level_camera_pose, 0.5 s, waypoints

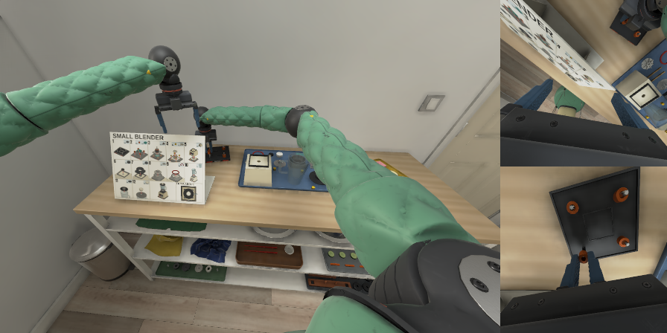R -238 526 823, 0 100 0, 99 0 16, 17. L -261 274 598, 0 100 0, 91 0 42, 110. Base. Camera 595, 0 62 79, 100 0 0
R440632456500600500599500516017 L435569399500600500591500542110 B500500500

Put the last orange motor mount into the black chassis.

R441640456500600500599500516014 L435569400500600500591500542110
